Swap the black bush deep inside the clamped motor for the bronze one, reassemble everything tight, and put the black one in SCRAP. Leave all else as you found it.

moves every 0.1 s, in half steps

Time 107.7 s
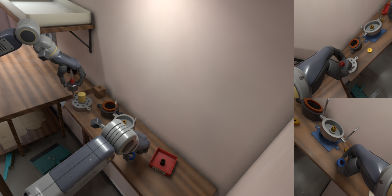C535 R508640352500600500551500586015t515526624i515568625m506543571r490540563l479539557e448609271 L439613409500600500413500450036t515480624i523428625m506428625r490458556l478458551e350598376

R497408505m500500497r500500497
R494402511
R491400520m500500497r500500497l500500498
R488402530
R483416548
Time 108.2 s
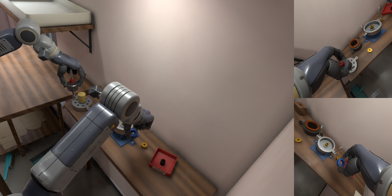C535 R506617355500600500551500586015t515526624i515568625m507544567r490540559l479540554e456604280 L439613409500600500413500450036t515480624i523428625m506428625r490458556l478458551e350598376

R477440567m500501498r499501499l500501499
R470474579
R467508585
R472540576r500502499
R479566555
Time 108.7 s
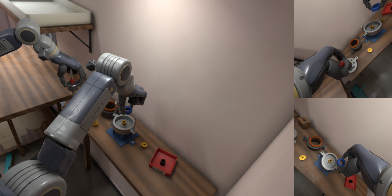C535 R499611377500600499551501586016t515526624i515568625m507544564r490542558l478541552e459597292 L439613409500600500413500450036t515480624i523428625m506428625r490458556l478458551e350598376

R488576530
R494570511
R499546502
R499520497
hold
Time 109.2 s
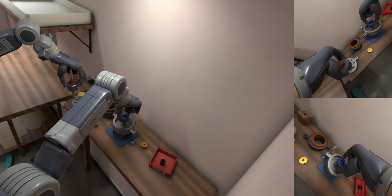C535 R497626382500600500551500586016t515526624i515568625m507544564r490543557l479541552e457599291 L439612409500600500413500450036t515480624i523428625m506428625r490458556l478458551e350598376

hold
hold
R498508492510502494500
R495516488518502487500
R495518488515500490500
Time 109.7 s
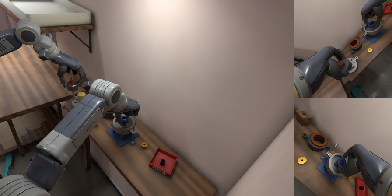C535 R497628382504600506551492586016t515526624i515568625m507545564r490543557l479541552e454602287 L439613409500600499413500450036t515480624i523428625m506428625r490458556l478458551e350598376

R498510495
R502508501t499506499
R504506505499500502500
R504504505490500506500
R501504503483500511500
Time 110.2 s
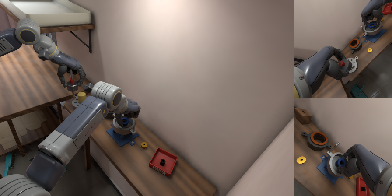C535 R498630382503600504551495586016t514525624i515568625m507544564r490543557l479541552e454602287 L439613409500600500413500450036t515480624i523428625m506428625r490458556l478458551e350598376

R500506500487500507500
R499510497
R497510496500500500500
R499508497
R499504497
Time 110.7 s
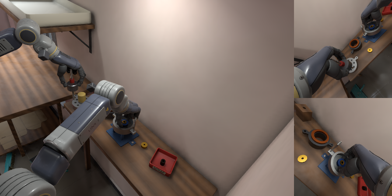C535 R497633382501600500551499586016t514525624i515568625m507544564r490543557l479541552e455600289 L439612409500600500413500450036t515480624i523428625m506428625r490458556l478458551e350598376

hold
hold
Rt500503499i500497499
Rt501500500i500500501
Rt500498500i500502500
Rt500497500i500503500
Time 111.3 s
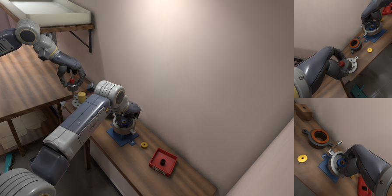C535 R497633382501600500551499586017t514525624i515569626m507544564r490543557l479541552e455600289 L439613409500600500413500450036t515480624i523428625m506428625r490458556l478458551e350598376

Rt500497500i500503499
Rt500497500i500502500m500500502r500499501l500500501
Ri500502500m500499505r500498504l500500503
Rm500500506r500500504l500499503
R499484497m500500506r500500504l500499503e511494501
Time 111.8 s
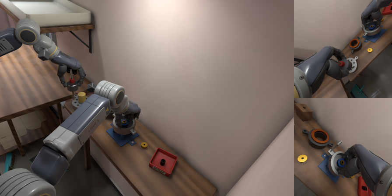C535 R497633382501600500551499586022t514521624i515572625m507544569r490541560l478541555e455600289 L439613409500600500413500450036t515480624i523428625m506428625r490458556l478458551e350598376

R499460497m500500504r500500502
R505434491t501500500r500500502l500500502 L506484494
R509416484m500500502r500500502 L520462488
R518416467500498500500l500500502 L543454476500498500500
R533428445499496502500r500500502 L569462465500492500500
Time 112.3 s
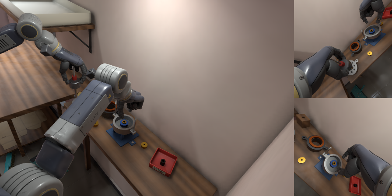C535 R499616379501600501551499586023t515521624i515573625m507544573r490542564l478540558e459598290 L444607407500600499413500450036t515480624i523428625m506428625r490458556l478458551e355595380

R546452425499494502500r500499501l501500501 L586478456502488501500e574468527
R553476415499492502500r500499501 L592488453502486501500e579468518
R555492409499490502500r500499501l501499501 L592494453500486500500e582470509
R555496409500492500500 L591496454501488498500e584470501
R554498411500492500500 L591496454501488498500e585470494
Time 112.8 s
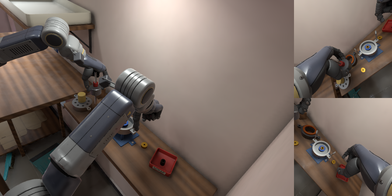C535 R513610357500600500545500590023t515521624i515573625m507544574r490540566l479539559e463600282 L469605395500600499420499440036t515480624i523428625m506428625r490458556l478458551e376586384

R553498413500492500500 L591494454501488498500e587466486
R554500414500492500500 L589494455501488498500e587462479
R553500415499492502500 L587494459501488498500e583460473
R543506426499492502500 L575500464501490498500e571466471
R533516445 L558506470501492498500
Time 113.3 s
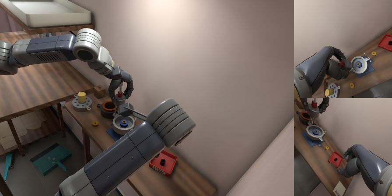C535 R528610334500600501538500593023t515521624i515573625m507544574r490540566l479539560e467600274 L493605384500600500427500432036t515480624i523428625m506428625r490458556l478458551e398577378

R517518466 L533508482
R503508486 L510502494
hold
R496496503
hold
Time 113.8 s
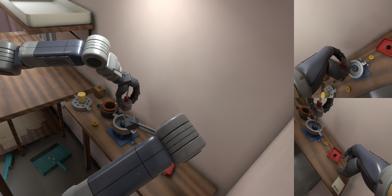C535 R530613330499600500537500593023t515521624i515573625m507544574r490540566l479539560e467601272 L497606382500600500428500430036t515480624i523428625m506428625r490458556l478458551e402575376

hold
hold
R496498500 L496496500
R495498502
hold
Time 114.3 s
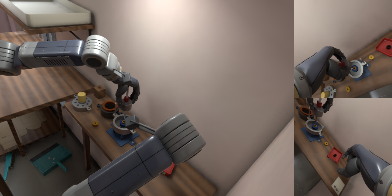C535 R530613330499600500537500593023t515521624i515573625m507544574r490540566l479539560e467601272 L497606382500600500428500430036t515480624i523428625m506428625r490458556l478458551e402576376

hold
hold
L489510494510498490500
L484522487520498481500
L486522488515498485500
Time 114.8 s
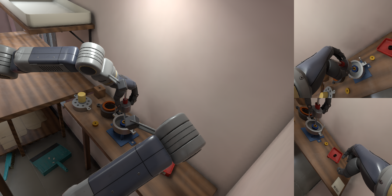C535 R530613330499600500537500593023t515521624i515573625m507544574r490540566l479539560e467601272 L496609381507599507429510430036t515480624i523428625m506428625r490458556l478458551e398580375

L494510494
L496506500
L496504498
L493500496
L491496495
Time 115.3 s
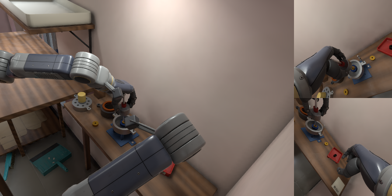C535 R530613330499600500537500593023t515521624i515573625m507544574r490540566l479539560e467601272 L496612380509599509430513430036t515480624i523428625m506428625r490458556l478458551e397583375

L489496494
L492498493497502501500
L501498503492500507500
L509498509488500514500
L512502511487500516500
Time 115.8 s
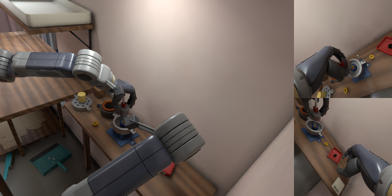C535 R530613330500600500537500593023t515521624i515573625m507544574r490540566l479539560e467601272 L496612381505600505429507430036t515480624i523428625m506428625r490458556l478458551e398581375

L509506509489500512500
L503502506493500505500
hold
hold
hold
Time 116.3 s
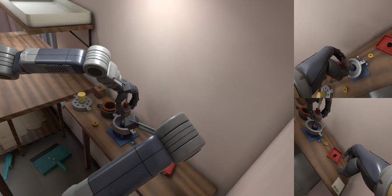C535 R530613330500600500537500593023t515521624i515573625m507544574r490540566l479539560e467601272 L497614382500600499429500430036t515480624i523428625m506428625r490458556l478458551e401578374

hold
L496516498t504459484i497521494m500520492l500500501
L496536500t505453479i497525492m500523490
L496538500t505451477i497527491m500525489e496508498
L496528498l501500500
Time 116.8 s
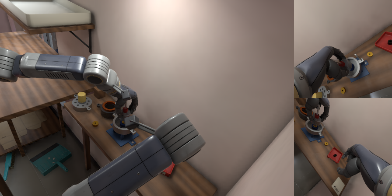C535 R530613330499600500537500593023t515521624i515573625m507544574r490540566l479539560e467601272 L497620382500600500429500430035t515479624i523429625m506428625r490457556l478458551e400580373

L496520500
L496516500
L496514500
L496514498
L496520500
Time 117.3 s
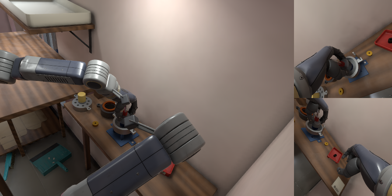C535 R530613330500600500537500593023t515521624i515573625m507544574r490540566l479539560e467601272 L497624382501600500429500430035t515479624i523429625m507428625r490457556l478458551e400581373

L496526500
L496528500
L495532502
L495534502
L495532502
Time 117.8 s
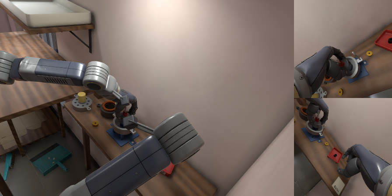C535 R530612330500600500537500593023t515521624i515573625m507544574r490540566l479539560e467601272 L498625382501600500429501430035t514480624i523430625m507429624r490457556l478458551e400582372

L494522499
L494512499
L494504499
R498496499 L494500499
L494498499
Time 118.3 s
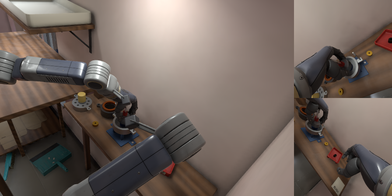C535 R531613331500600500537500593023t515521624i515573625m507544574r490540566l479539560e467601272 L498624382500600500429500430035t514480624i523430625m507429625r490457556l478458551e400582372

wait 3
Lt504461486i498520494m499519493
Lt501486497i500507498m499507498
Lt500501500i500499500m500499500
Lt500502500i499498500m500498500
Lt500503500i499497500m501497500
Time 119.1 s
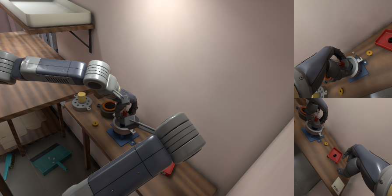C535 R530613330500600500537500593023t515521624i515573625m507544574r490540566l479539560e467601272 L497624382500600500429500430040t514482624i524427625m507426625r490457556l478458551e400582372

Lt500504500i499497500m500497500
Lt500511500i500488500m500488500r500500503l501502502
L497494501t501516500i500481500m500481500r500501504l500501503
L497474501t501521500i501476500m500476500r500502507l500502506
L497452501t501521498i500482499m499480500r500501504l500501504
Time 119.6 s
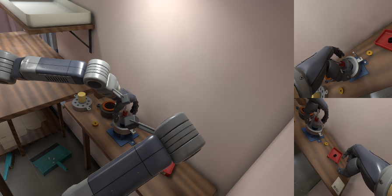C535 R530613330500600500537500593023t515521624i515573625m507544574r490540566l479539560e467601272 L497622382500600500429500430078t515499625i523406626m507406625r490459561l478460555e400581373

L498440499t500513498i500491499r499500503
L496438498i500495499r500500502l500500502e511472513
L496438498r500500502
L496442503r500500502l500500502
L488462514500506500500
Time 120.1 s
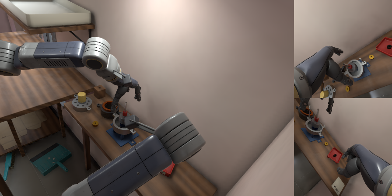C535 R530613330500600500537500593023t515521624i515573625m507544574r490540566l479539560e467601272 L497608382500600500429500429096t515512623i524394624m506394625r490459565l478461558e402575376

L476490530500512500500r500501501
L464526549500520500500
L458552559500526500500
L453566565500530500500
L453568565500530500500e437528520
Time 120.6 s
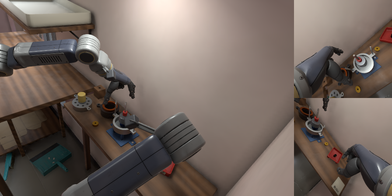C535 R530613330499600500537500593023t515521624i515573625m507544574r490540566l479539560e467601272 L489614395499600500416499445096t515512623i524394624m506394625r490460566l478461559e390582381

L453566565500528500500
L455564562500526500500
L462552552501522498500
L472540539501518498500
L484520521500510500500
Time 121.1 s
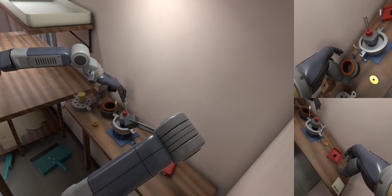C535 R530613330500600500537500593023t515521624i515573625m507544574r490540566l479539560e467601272 L478630410500600500406500465096t515512623i524394624m506394625r490460566l478461559e378587383

L493506505
hold
hold
hold
hold
L498498499
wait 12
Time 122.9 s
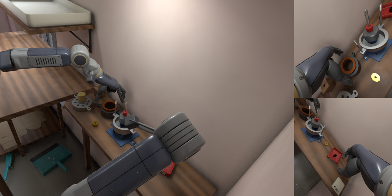C535 R530613330500600500537500593023t515521624i515573625m507544574r490540566l479539560e467601272 L478631411500600500406500466096t515512623i524394624m506394625r490460566l478461559e378587383

L501524498
L502550496501502498500
L502552496
L499536497
L498518499500500500500
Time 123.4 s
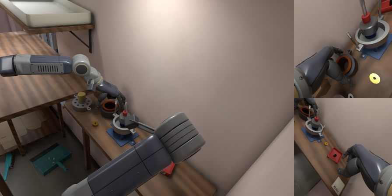C535 R530613330500600500537500593023t515521624i515573625m507544574r490540566l479539560e467601272 L478641411500600500406500467096t515512623i524394624m506394625r490460566l478461559e378589381

hold
hold
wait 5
Lt500490502i500504501m500504500
Li500505501m500505500
Lt500491501i500506501m500505500
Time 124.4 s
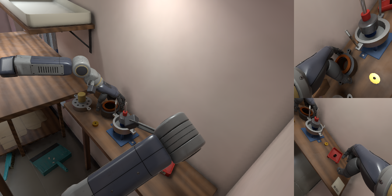C535 R530613330500600500537500593023t515521624i515573625m507544574r490540566l479539560e467601272 L479641411500600500406500467092t515505624i523398625m506397625r490460566l478461559e379589381

Lt500495500i500505500m500505500
Lt500496500i500505500m500505500
Lt500501500i500504500m500505500
Lt500502500i500504500m500505500
Li500504500m500505500
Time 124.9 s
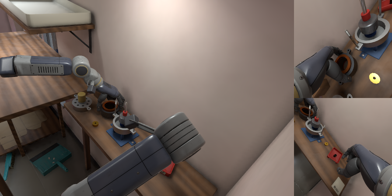C535 R530613330500600500537500593023t515521624i515573625m507544574r490540566l479539560e467601272 L479641411500600500406500467082t515503624i523407626m506406625r490460566l478461559e378589381

Li500504500m500505500
Lt500499500i501500500m501500500
Lt500486502i500505501m500506500r500500499l501500499
Lt501467500i499514501m500515499r500500497l501500498
Lt503449492i498525499m500525496l501500497
Lt504447490i498527498m500526495r500500497
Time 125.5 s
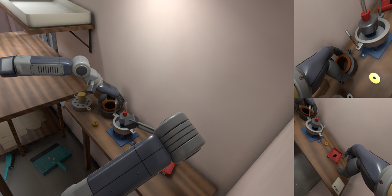C535 R530612330500600500537500593023t515521624i515573625m507544574r490540566l479539560e467601272 L478641411500600500406500467075t515498625i524409626m506408625r490460563l479460557e378589381

L498496499i498527498m500527495r500500497l501500498
L499476497r500500497l500500498
L499452497i497528498r500500497l500500498
L504418497r500500497l500500498e502476522
L503394495
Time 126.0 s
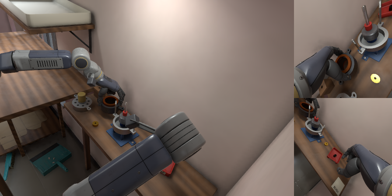C535 R530613331500600500537500593023t515521624i515573625m507544574r490540566l479539560e467601272 L479631411500600500406500467074t515497625i524409626m506408625r490460559l479460554e378587383

L504384489r500499498l500499498
L506386485
L513394477500502500500
L519400469500506500500r499499499l500499499e529456518
L525416459500518500500e533456514
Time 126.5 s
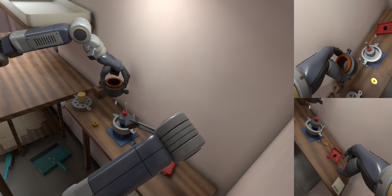C535 R530613331500600500537500593023t515521624i515573625m507544574r490540566l479539560e467601272 L483603405500600500404500470074t515497625i524409626m505408625r490459557l478459552e383578388

L529432447500530500500e536460506
L537454436500536500500r500498499e541468495
L545470427500538500500e546474487
L544482428498538499500e546478482
L536490438498534499500e540482481
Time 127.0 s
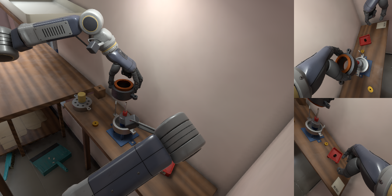C535 R530613330500600500537500593023t515521624i515573625m507544574r490540566l479539560e467601272 L494595388500600500400500504074t515497625i524409626m505408625r490457556l478459551e394570387

L525512454500520500500e526496482
L517532468e513508484
L507546483e502516488
L499542493
L496524500
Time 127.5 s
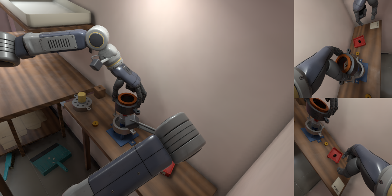C535 R530613330500600500537500593023t515521624i515573625m507544574r490540566l479539560e467601272 L498606382499600500400499510074t515497625i524409626m505408625r490457556l478459551e397573383

L496504500
hold
Lt502450489
hold
hold
L490504497509502491500
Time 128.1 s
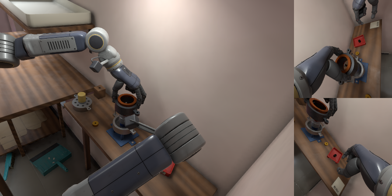C535 R530613330499600500537500593023t515521624i515573625m507544574r490540566l479539560e467601272 L498607382500600500400500510074t515498625i524409626m505408625r490457556l478459551e396573383

L485514494515502485500
L488514493511502488500
L495508497
L500504500
L501500503
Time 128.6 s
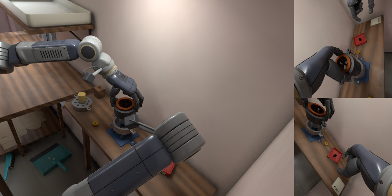C535 R530613330499600500537500593023t515521624i515573625m507544574r490540566l479539560e467601272 L497611382507599507401506511074t514498625i524409626m505408625r490457556l478459551e391579382

L501494503
L501494503499500502500
L501494503492500510500
L501496503486500513500
L500500500488500509500
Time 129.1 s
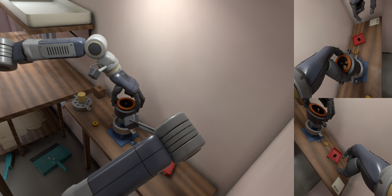C535 R530613330500600500537500593023t515521624i515573625m507544574r490540566l479539560e467601272 L497612382500600501401500511074t515498625i524409626m505408625r490457556l478459551e395576382

L496504498
L496500498500500500500
hold
hold
hold
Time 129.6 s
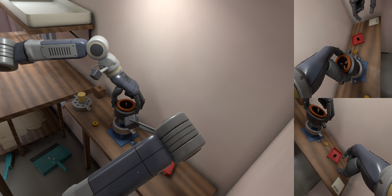C535 R530613330500600500537500593023t515521624i515573625m507544574r490540566l479539560e467601272 L497613382499600500401499511074t515498625i524409626m505408625r490457556l478459551e396576381

L496506500
L496522500
L496530498
L496526498
L496524498
